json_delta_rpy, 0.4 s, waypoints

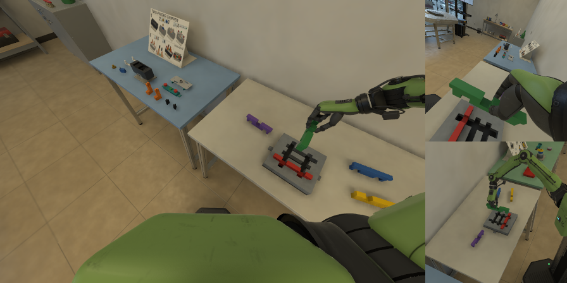R 454 -381 1087, -19 18 -97, 62 78 3, 7, tips 15 30 124, 15 61 125, 7 44 67, -10 38 59. Base. Camera 118 1 1530, 51 1 -86, 2 -100 0

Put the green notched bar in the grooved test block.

{"arm": {"position": {"x": 0.5, "y": -0.7, "z": -98.1}, "grip": 0.00, "thumb": {"thumb_x": 3.4, "thumb_y": 29.1, "thumb_z": -12.4}, "index": {"index_x": 5.5, "index_y": -28.1, "index_z": -13.5}, "middle": {"middle_x": -0.1, "middle_y": -0.1, "middle_z": 0.4}, "ring": {"ring_x": 0.0, "ring_y": 0.4, "ring_z": -0.6}}}
